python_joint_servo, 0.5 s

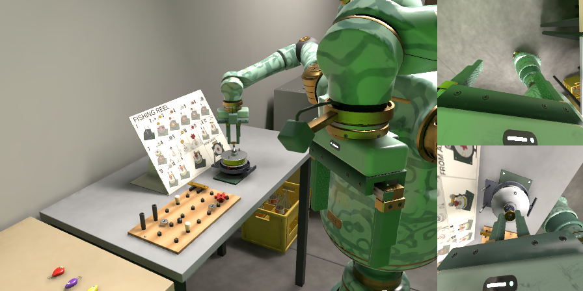R joints 75 117 -89 117 -113 82 86, 219 -561 140, 1 1 -100, -94 34 0, 21. L joints -3 132 18 105 164 -102 55, 390 372 401, 0 0 -100, 0 -100 0, 110. Torso joints 365. Base. Camera 639 707 670, -25 -89 -38, -96 29 -4
right.servo_j([1.309, 2.044, -1.558, 2.041, -1.967, 1.440, 1.495])
right.gripper.move(0.021)
left.servo_j([-0.055, 2.312, 0.318, 1.829, 2.858, -1.785, 0.962])
left.gripper.move(0.110)
torso.move(0.365)
base.move(0.000, 0.000, 0.000)

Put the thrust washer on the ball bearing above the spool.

right.servo_j([1.321, 2.018, -1.632, 2.024, -1.979, 1.371, 1.531])
right.gripper.move(0.015)
left.servo_j([-0.055, 2.311, 0.318, 1.830, 2.857, -1.784, 0.962])
